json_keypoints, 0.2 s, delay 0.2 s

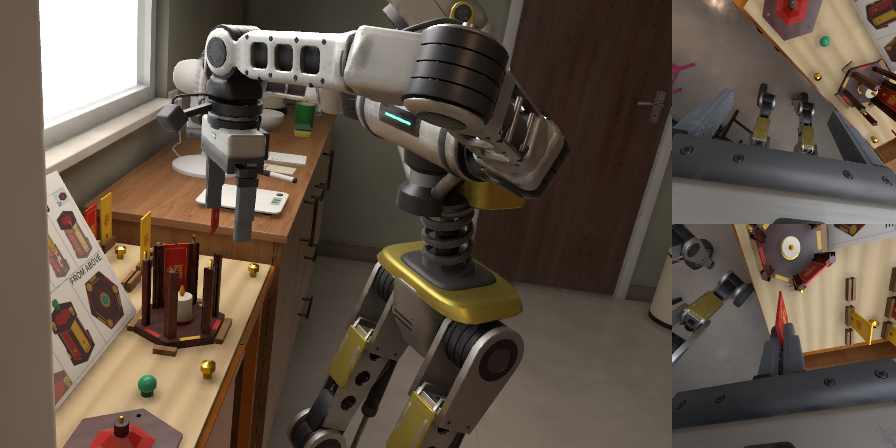R 318 -253 1009, 0 0 -100, 86 -52 0, 2. L 416 89 1072, 0 0 -100, 0 -100 0, 110. Base. Camera 681 840 1373, -47 -81 -35, -88 45 12
{"right": {"points": [318.7, -252.0, 1129.2, 309.0, -246.9, 1009.2, 327.9, -258.3, 1009.2]}, "left": {"points": [415.8, 88.5, 1192.5, 415.9, 23.5, 1072.4, 415.8, 153.5, 1072.5]}, "base": [0.0, 0.0, 0.000]}

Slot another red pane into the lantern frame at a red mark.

{"right": {"points": [340.7, -175.2, 1140.0, 331.8, -170.1, 1020.1, 348.9, -180.5, 1020.0]}, "left": {"points": [415.8, 88.6, 1192.5, 415.8, 23.6, 1072.6, 415.8, 153.6, 1072.5]}}
